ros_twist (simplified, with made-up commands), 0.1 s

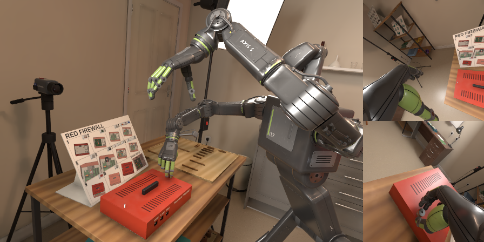R 497 -154 92, 0 0 -100, 35 94 0, 24, tips 16 27 124, 23 66 125, 6 66 125, -10 40 66, -22 40 59. L 578 120 478, 0 0 -100, -100 0 0, 96, tips 15 12 123, 21 -106 124, 4 -106 125, -13 -107 122, -28 -104 102. Base. Camera 708 723 568, -25 -93 -25, -97 23 11

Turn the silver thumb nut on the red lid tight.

right_twist: {linear: {x: 0.000, y: 0.000, z: 0.000}, angular: {x: 0.00, y: 0.00, z: 0.00}}
right_gripper: {position: 0.022}
right_thumb: {thumb_x: 0.000, thumb_y: 0.030, thumb_z: -0.002}
right_index: {index_x: 0.003, index_y: -0.023, index_z: -0.002}
right_middle: {middle_x: -0.001, middle_y: -0.031, middle_z: -0.006}
right_ring: {ring_x: 0.000, ring_y: 0.000, ring_z: 0.000}
right_little: {little_x: 0.000, little_y: 0.000, little_z: 0.000}
left_twist: {linear: {x: 0.000, y: 0.000, z: 0.000}, angular: {x: 0.00, y: 0.00, z: 0.00}}
left_gripper: {position: 0.096}
left_thumb: {thumb_x: 0.000, thumb_y: 0.000, thumb_z: 0.000}
left_index: {index_x: 0.000, index_y: 0.000, index_z: 0.000}
left_middle: {middle_x: 0.000, middle_y: 0.000, middle_z: 0.000}
left_ring: {ring_x: 0.000, ring_y: 0.000, ring_z: 0.000}
left_little: {little_x: 0.000, little_y: 0.000, little_z: 0.000}
cmd_vel: {linear: {x: 0.000, y: 0.000}, angular: {z: 0.00}}
